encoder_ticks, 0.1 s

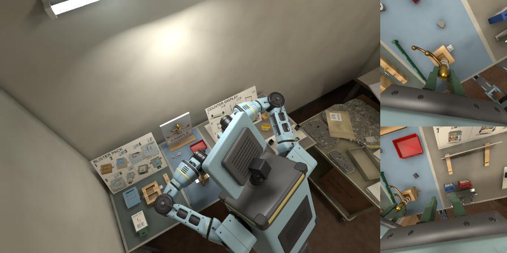R joints 140 41 -93 119 -70 92 -84, 410 -155 247, -1 0 -100, -31 -95 0, 34. L joints 118 26 -86 113 90 -94 20, 424 64 145, 1 0 -100, -93 -37 -1, 26. Torso joints 385. Base. Camera 33 381 1394, 46 -34 -82, -70 -70 -11
3645,2518,987,3404,1255,3092,1089,34,3388,2339,1068,3338,3075,981,2273,26,385,0,0,2048

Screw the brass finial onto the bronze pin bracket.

3645,2518,987,3403,1255,3092,1089,34,3383,2338,1071,3342,3067,977,2044,21,385,0,0,2048
